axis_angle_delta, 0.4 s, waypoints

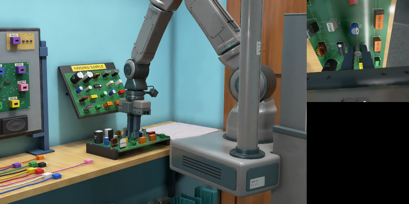R 451 168 43, -3 8 -100, -97 -25 1, 14. Base. Camera -937 1014 407, 82 -55 -15, -56 -83 0

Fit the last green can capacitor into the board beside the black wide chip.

position: 0.0 0.0 -1.5; gripper: 0.0
base: 0.0 0.0 0.0
